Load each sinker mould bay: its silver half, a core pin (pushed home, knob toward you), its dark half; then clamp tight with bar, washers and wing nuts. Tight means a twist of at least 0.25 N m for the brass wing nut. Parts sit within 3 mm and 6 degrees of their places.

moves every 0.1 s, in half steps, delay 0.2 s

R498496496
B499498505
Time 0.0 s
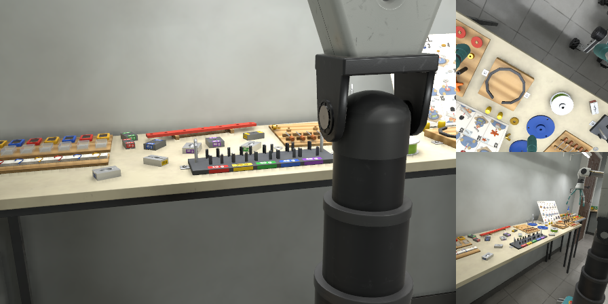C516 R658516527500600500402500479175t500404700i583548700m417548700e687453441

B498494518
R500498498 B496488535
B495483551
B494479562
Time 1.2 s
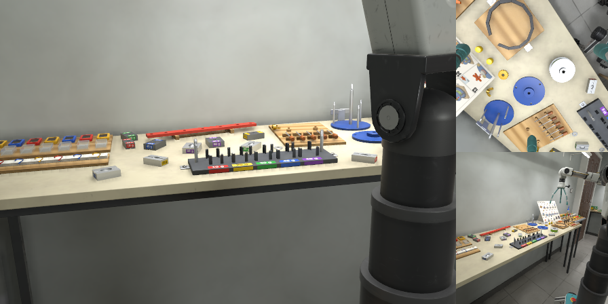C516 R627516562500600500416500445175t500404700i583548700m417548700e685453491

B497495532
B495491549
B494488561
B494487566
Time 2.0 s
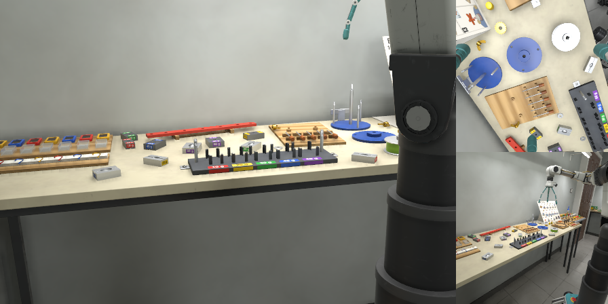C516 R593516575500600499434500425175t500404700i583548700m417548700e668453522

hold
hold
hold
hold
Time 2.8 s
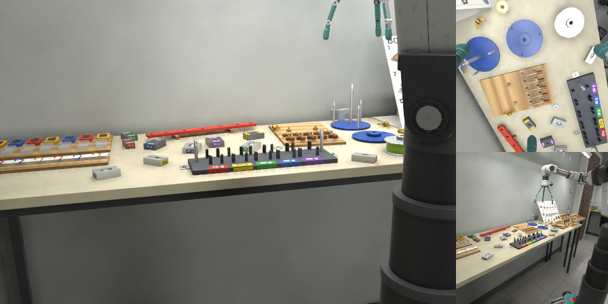C516 R586516576500600500437500422175t500404700i583548700m417548700e664453527

R417556482500494500500t500512500i490494500m510494500
R391574477500494500500t500511500i491495500m509495500
R374588473500492500500t500511500i491495500m509495500
R364594471502492501500t500511500i491495500m509495500
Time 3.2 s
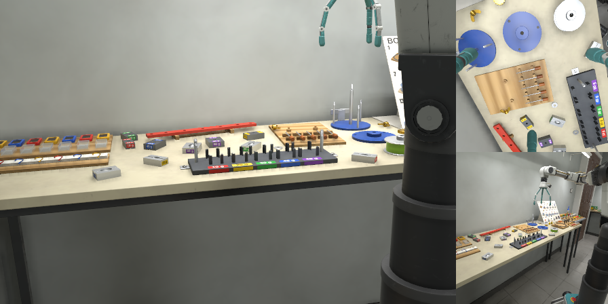C516 R577522574500600500439500421152t500417700i572541700m428541700e658456532

R359598471502490501500t500511500i491495500m509495500
R358598470502490501500t500511500i491494500m509494500
R359598468502490501500t500511500i490494500m510494500
R359598471502492501500t500511500i490494500m510494500
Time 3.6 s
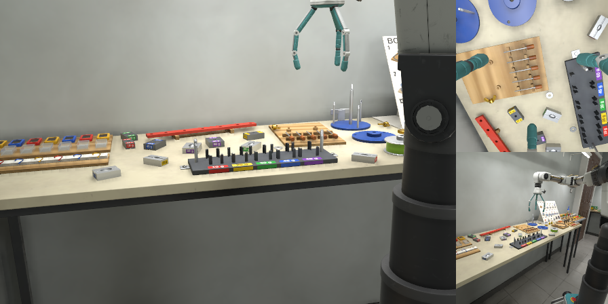C516 R556538570501600500443500418124t500432700i560534700m440534700e643465542

R360598469501492503500t500511500i490495500m510495500e380568534
R360598469501492503500t500511500i490495500m510495500e376568527
R362596470502492501500t500511500i490494500m510494500e374568518
R368592472502492501500t500512500i490494500m510494500e379566510
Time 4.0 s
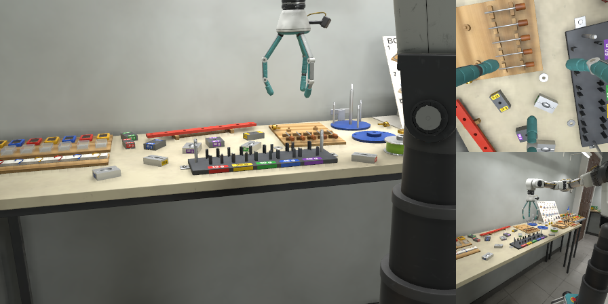C516 R534553566500600500447500416095t500447700i547527700m453527700e624476549

R386578474502492501500t500512500i490494500m510494500e394558502
R410562480t500512500i490494500m510494500e417542499
R442538486502496501500t500505500i489494500m511494500
Rt500506500i495497500m505497500
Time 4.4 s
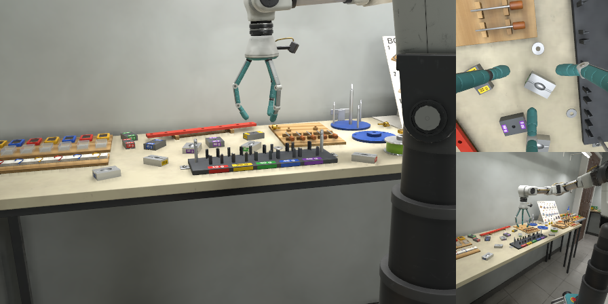C516 R515566563501600500450500413064t500463700i534520700m466520700e606485550

Ri496497500m504497500
Rt500512497i487493496m513493496
Rt500501500i498499500m502499500
hold
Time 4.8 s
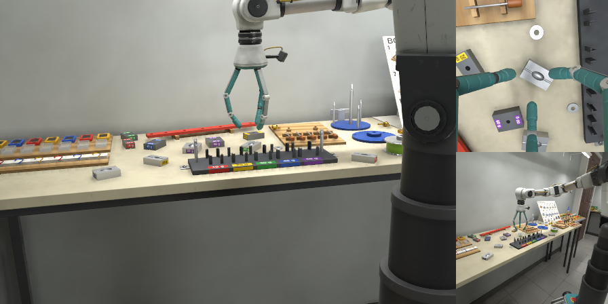C516 R512569562500600500451500413044t500471699i524514699m476514699e602486550

hold
Rt500499500i502501500m498501500
R501496496
R500494493
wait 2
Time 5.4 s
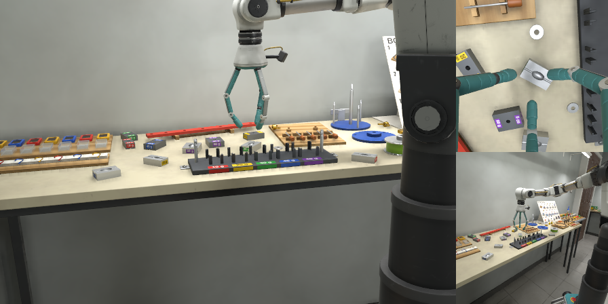C516 R512569562500600500451500413048t500470700i526515699m474515699e602486550

hold
hold
R501514496
R501534496
R501550496
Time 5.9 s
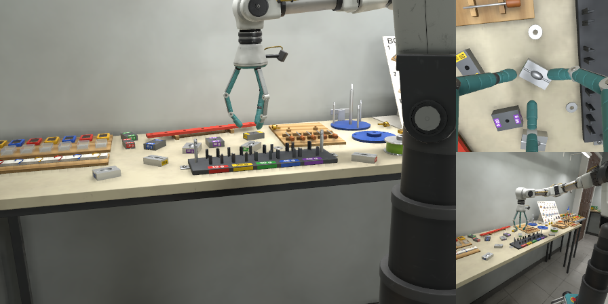C516 R511569562500600500451500413048t500470700i526515699m474515699e602486550

R501556496499500502500
R502556497
R502550497
R502536497
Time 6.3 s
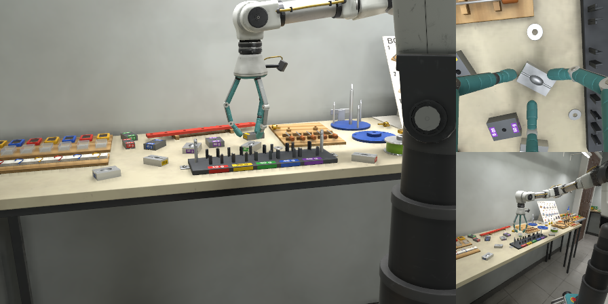C516 R511577561500600500451500413048t500470700i526515699m474515699e601490549

R499520497
hold
hold
hold
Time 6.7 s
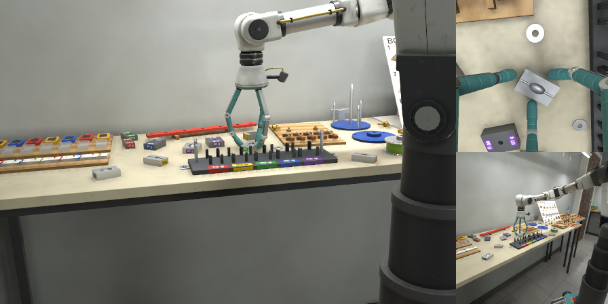C516 R512582561500600499451499413048t500470700i526515699m474515699e601492548

Rt500503500i498499500m502499500
Rt500505500i496498500m504498500
Rt500505500
Rt500505500i496498500m504498500
Rt500505500i496497500m504498500
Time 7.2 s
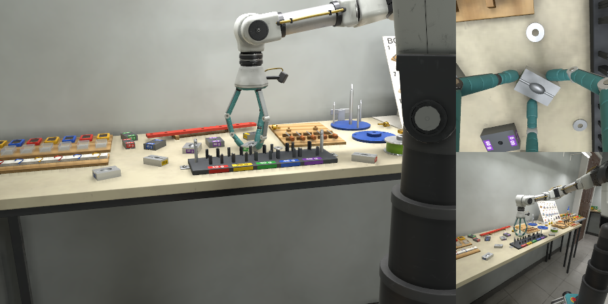C516 R511582561500600500451499413040t500474700i523514699m477513699e601492548

Rt500501500i500499500m500499500
Rt500503498i494497498m506497498
Rt500508497i488495496m512494496
Rt500511497i485492495m515492495
